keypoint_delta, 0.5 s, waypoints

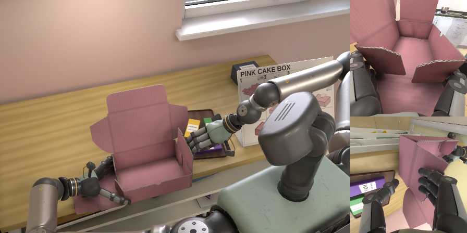R 110 934 888, -62 78 6, -71 -53 -47, 43, tips 0 -31 145, 23 29 146, 0 29 147, -23 29 146. L -152 1028 813, 88 25 40, 41 0 -91, 126, tips 0 95 132, 23 -96 135, 0 -90 139, -23 -87 142. Base. Camera 1920, 2 67 75, 100 -3 0

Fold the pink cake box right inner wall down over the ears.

R460505490503502502497498498t500500500i500501501m500500500r500500500 L500502500498498504503497497t500499501i500502502m500499500r500500500 B500500500
